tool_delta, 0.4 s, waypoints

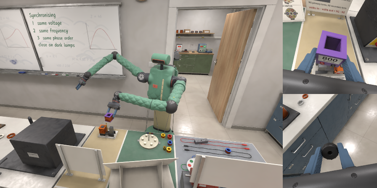R -797 687 1538, -60 67 -44, -59 0 81, 35. L -284 720 1010, -28 59 -76, -94 0 35, 56. Base. Camera 933, 0 45 89, 100 1 0

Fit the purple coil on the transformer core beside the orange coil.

R500500500500500500465 L442497546518501487490 B500500500
